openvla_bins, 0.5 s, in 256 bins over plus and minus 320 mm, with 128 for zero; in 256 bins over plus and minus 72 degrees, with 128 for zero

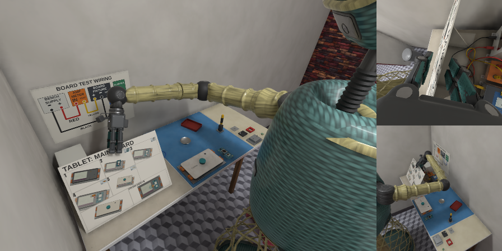R -323 100 851, -5 100 -1, -55 -2 84, 40. Base. Camera 853, 4 -81 -59

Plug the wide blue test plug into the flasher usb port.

139 100 123 140 125 139 91 128 128 128
